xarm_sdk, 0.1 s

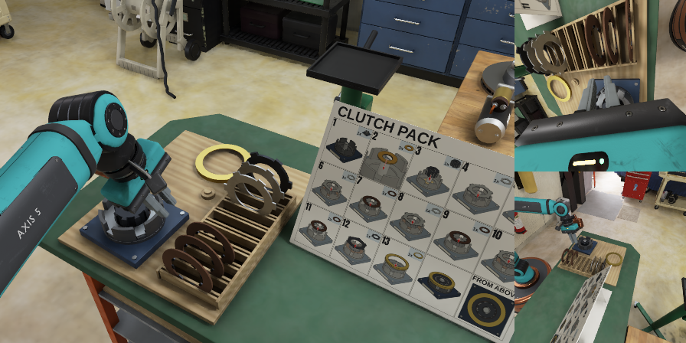R 611 179 1059, 35 -13 -93, -94 -10 -34, 15. Base. Camera 239 -284 1629, 62 44 -65, 57 -82 -1
arm.set_servo_cartesian([611.0, 178.7, 1059.2, -160.1, -8.9, -87.4])
arm.set_gripper_position(120)
base.move(0.0, 0.0, 0.0)

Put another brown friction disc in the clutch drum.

arm.set_servo_cartesian([631.0, 148.0, 1064.4, -172.7, -10.7, -86.3])
